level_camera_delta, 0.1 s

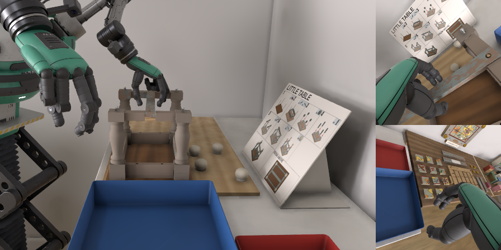R -170 153 532, 1 100 1, 83 -1 -56, 42, tips 16 19 124, 24 75 126, 7 75 126, -10 40 66, -21 39 60. L -103 234 1057, 3 100 5, -100 3 -7, 42, tips 11 -19 124, 21 -75 125, 4 -75 125, -10 -40 66, -22 -39 60. Base. Camera 459, 1 27 96, 100 -4 0

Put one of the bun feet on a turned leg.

R500500500500500500501t500500500i500500500m500500500r500500500l500500500 L500493499500500500507t504505500i503495500m502495500r500500501l501500500 B500500500
